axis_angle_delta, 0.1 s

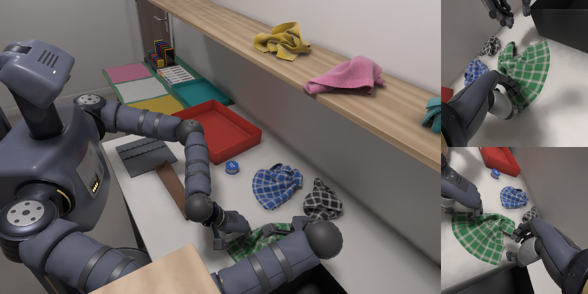R 663 -197 916, -1 1 -100, 25 97 0, 28, tips 14 25 124, 21 68 125, 4 67 125, -13 69 121, -27 71 109. L 518 -119 820, 0 0 -100, -96 -27 0, 27, tips 15 -26 124, 24 -68 125, 6 -68 125, -10 -40 66, -21 -39 59. Base. Camera 425 -609 1588, 7 78 -62, 100 -8 1

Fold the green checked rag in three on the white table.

right position: 0.0 0.0 0.0; rotation: -0.10 -0.06 -0.99 0.4; gripper: 2.8; thumb: 0.0 0.0 0.0; index: 0.0 0.0 0.0; middle: 0.0 0.0 0.0; ring: 0.0 0.0 0.0; little: 0.0 0.0 0.0
left position: 0.0 0.0 0.0; gripper: 2.7; thumb: 0.0 0.0 0.0; index: 0.0 0.0 0.0; middle: 0.0 0.0 0.0; ring: 0.0 0.0 0.0; little: 0.0 0.0 0.1
